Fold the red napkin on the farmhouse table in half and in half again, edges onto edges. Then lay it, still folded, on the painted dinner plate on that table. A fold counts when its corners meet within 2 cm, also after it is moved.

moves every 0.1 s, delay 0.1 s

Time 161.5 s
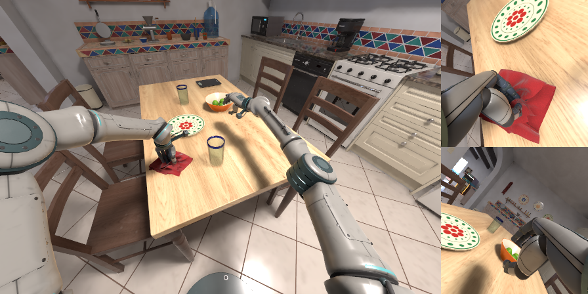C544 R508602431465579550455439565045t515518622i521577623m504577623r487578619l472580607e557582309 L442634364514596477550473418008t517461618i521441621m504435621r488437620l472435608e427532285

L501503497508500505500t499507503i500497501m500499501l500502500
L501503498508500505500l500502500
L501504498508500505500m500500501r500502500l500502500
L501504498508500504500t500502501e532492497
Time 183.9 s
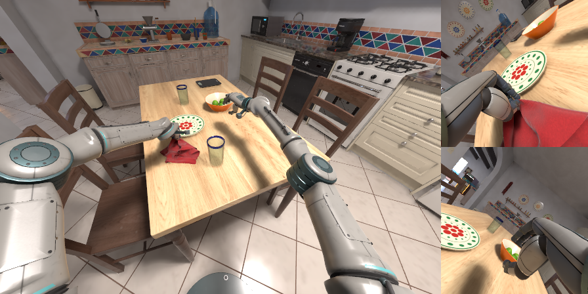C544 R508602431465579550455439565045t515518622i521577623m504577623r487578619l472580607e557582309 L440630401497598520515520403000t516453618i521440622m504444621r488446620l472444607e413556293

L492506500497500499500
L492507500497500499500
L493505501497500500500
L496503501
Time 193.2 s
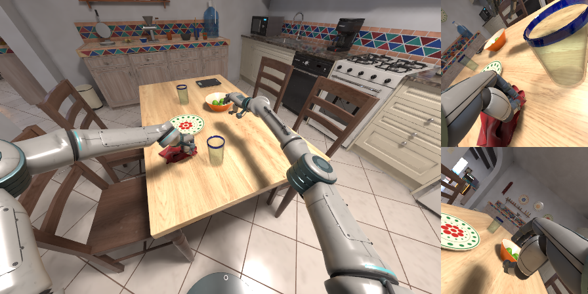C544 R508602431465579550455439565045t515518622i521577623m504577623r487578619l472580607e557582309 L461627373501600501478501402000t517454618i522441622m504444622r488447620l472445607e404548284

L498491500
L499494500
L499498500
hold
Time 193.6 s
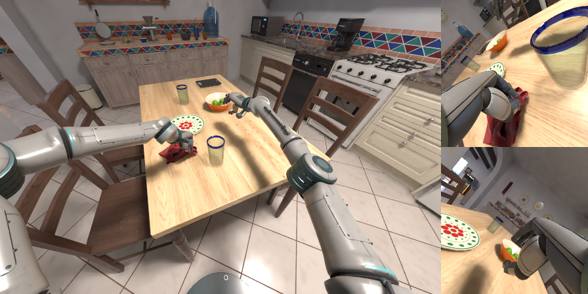C544 R508602431465579550455439565045t515518622i521577623m504577623r487578619l472580607e557582309 L460624373501600501478501402000t517454618i522441622m504445622r488447620l472445607e404547283

hold
hold
R505499497t500497500i500503500m500503500r500503500l500503499 L499496499501500500500
R512498493501500500500e525507496 L497491498
R520497488 L495484496502500500500
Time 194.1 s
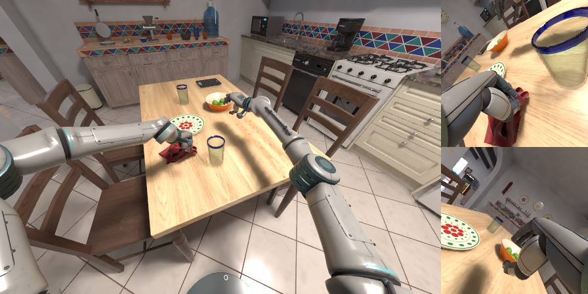C544 R511601429465579550454439564048t514516622i521579623m504579623r487580619l472582606e562584308 L459622373501600502478502402000t517454618i522441622m504445622r488447620l472445607e403547282

R526496484500499501500 L493479494504500500500
R529496481 L491477493504500499500
R530496480500499501500 L492476493504500499500
R530496481 L492476494504500499500
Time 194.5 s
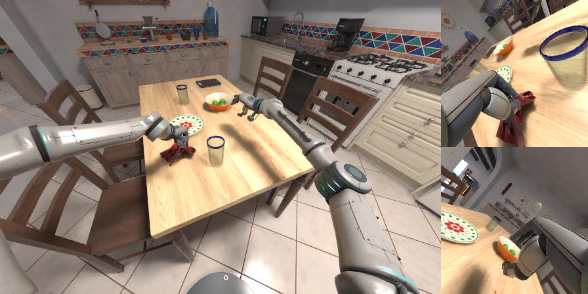C544 R523599422464578551455438564050t514515622i521580623m504580623r487581619l472582606e580585303 L456613370502600508478508403000t517454618i522441622m504445622r488447620l472445607e398544275

R530496482501499500500 L492476494503500499500
R530495482501498500500 L491476494503500499500
R530495482e525505482 L491476494504500499500
R530494482500499501500e523506482 L491476494504500499500
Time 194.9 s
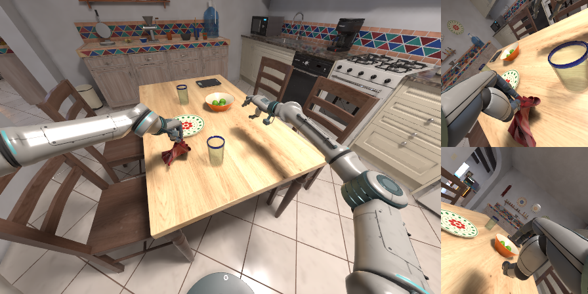C544 R536597414463577551454437562050t515515622i521580623m504580623r487581619l472582606e593586295 L452602368503599513478514403000t517454618i522441622m504445622r488447620l472445607e394543268

R531495481500499501500 L491476494504500500500
R530495481 L493476493504500499500
R530496480500499500500 L495475492504501499500
R528498477500498501500 L500474489505503499500
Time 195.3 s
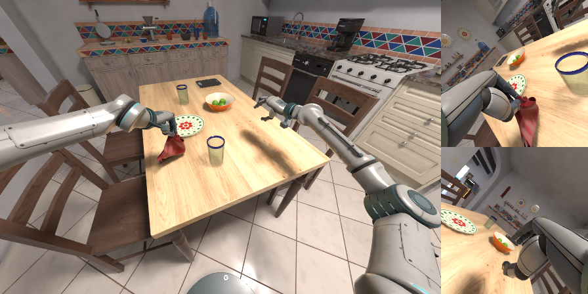C544 R549595405462577551454436561050t515515622i521580623m504580623r487581619l472582606e603587286 L449591365505598520478520405000t517454618i522441622m504445622r488447620l472445607e390543261

R527500474501497501500 L506473486506504498500
R527501472501496500500 L512472483507505497500
R527502471500496501500 L515470481507506497500
R526502470500496501500 L515470480507506497500
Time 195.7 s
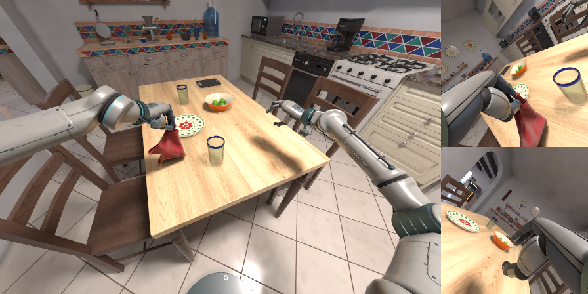C544 R561595393459576550452435558050t515515622i521580623m504580623r487581619l472582606e612588274 L454578358510595529472531409000t517454618i522441622m504445622r488447620l472445607e386544255

R526502470500496500500 L515471481507506497500
R526503470500496500500 L516471481507507497500e493508491
R526503470500496501500 L516471481507507497500e492512494
R526503470500496501500 L515471481507506497500e492512495
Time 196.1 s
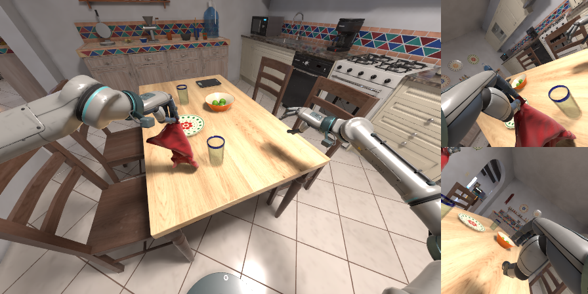C544 R572596379455575548449434555050t515515622i521580623m504580623r487581619l472582606e618585261 L461565350518591538465542416000t517454618i522441622m504445622r488447620l472445607e383547250

R527502470500496501500 L515471481508506497500e493511496
R527502470500497501500 L515471480508506497500
R526503471500497501500 L516472481507506497500
R522504473500496500500 L519474484506506497500
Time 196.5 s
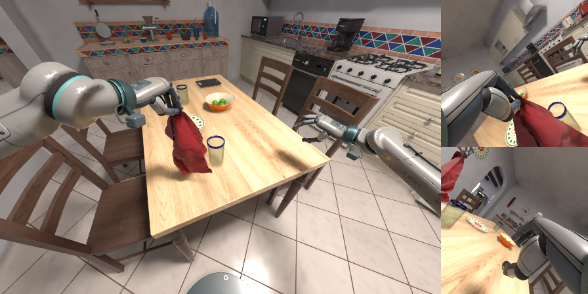C544 R583596366452575547447433552050t515515622i521580623m504580623r487581619l472582606e621580248 L468552342525585547460553425000t517454618i522441622m504445622r488447620l472445607e381550248

R517503476501497500500 L522477489506506497500
R510504480500498501500 L526481493505506497500
R505504483500498501500 L530484497504505497500
R502505484500498501500 L532487499504504497500
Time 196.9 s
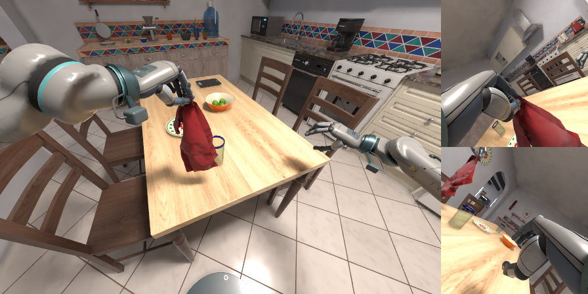C544 R588597358450574546446433550050t515515622i521580623m504580623r487581619l472582606e622576242 L478544339532580550457560432000t517454618i522441622m504445622r488447620l472445607e383547249

R501505484500498501500 L533487499504504497500
R501504485501498501500 L532487499504504496500
R501503485501498501500e500499489 L532486499504505496500
R501503485500498501500 L532487499503505497500
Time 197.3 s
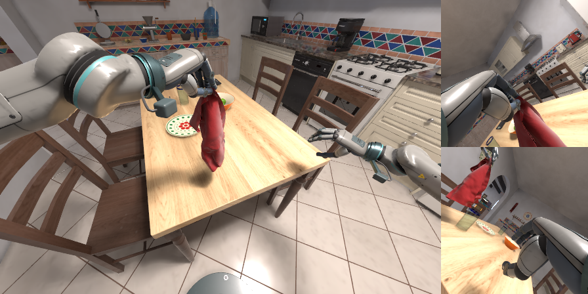C544 R589599350448572545445431547050t515515622i521580623m504580623r487581619l472582606e622573235 L494537339540575553455566440000t517454618i522441622m504445622r488447620l472445607e391538255

R501504485500498501500 L532487499503504497500
R501505485501498500500 L532487499504504497500
R500504485501498500500 L532486500504504497500
R500503485500498501500 L531487500504504497500
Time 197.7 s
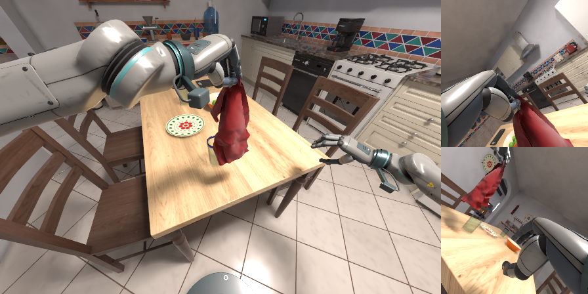C544 R589601343446572544444430545050t515515622i521580623m504580623r487581619l472582606e621571230 L509531338546571554455571446000t517454618i522441622m504445622r488447620l472445607e399531261

R501503487500498501500 L530489501504504497500
R501503491 L527492505503502498500
R501502494 L522495509502501498500
L519497511
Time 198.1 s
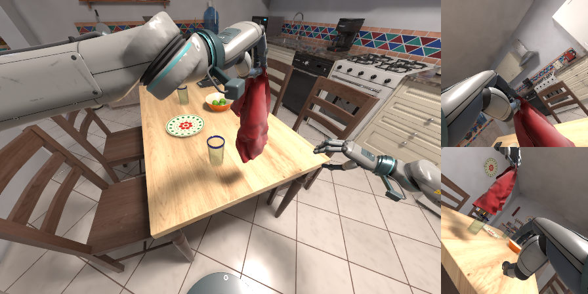C544 R589602338445571543444430544050t515515622i521580623m504580623r487581619l472582606e621570227 L521527340550567555455574451000t517454618i522441622m504445622r488447620l472445607e407527266

L517499513501499499500e516499515
L517500514502499499500
L518500514501499499500
L517500513501499499500e519495509
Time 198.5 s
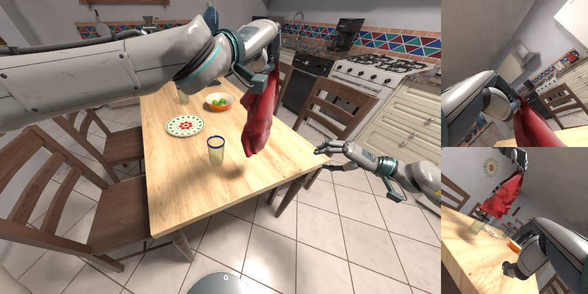C544 R589602338445571543444430544050t515515622i521580623m504580623r487581619l472582606e621570227 L529527346550566556456575451000t517454618i522441622m504445622r488447620l472445607e415527272

L517500513501499499500e519496509
L517500514501499499500e519499511
L518500514501499498500e519501512
L517500514502499498500
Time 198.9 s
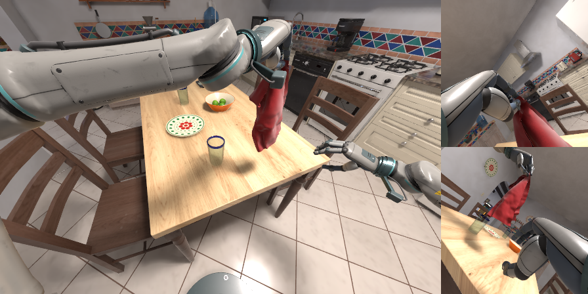C544 R589602338445571543444430544050t515515622i521580623m504580623r487581619l472582606e621570227 L536527352551564558458577451000t517454618i522441622m504445622r488447620l472445607e423526276

L517500514502499499500
L517500513
L516500512501499499500
L512500510
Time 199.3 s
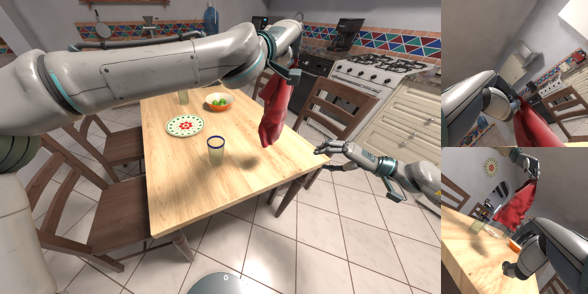C544 R589602338445571543444430544050t515515622i521580623m504580623r487581619l472582606e621570227 L544527358551562560460578452000t517454618i522441622m504445622r488447620l472445607e431526280

L508500507
L504500503
hold
hold
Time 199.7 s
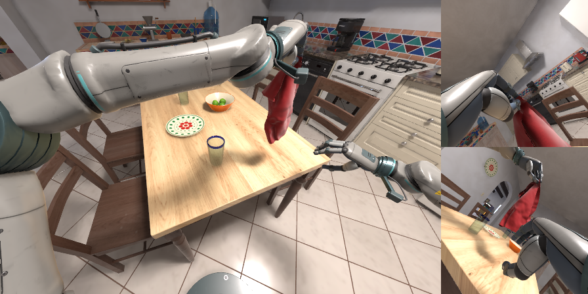C544 R589602338445571543444430544050t515515622i521580623m504580623r487581619l472582606e621570227 L546527360551562560460579453000t517454618i522441622m504445622r488447620l472445607e434527282

hold
L500500500500499500500
hold
L500500500
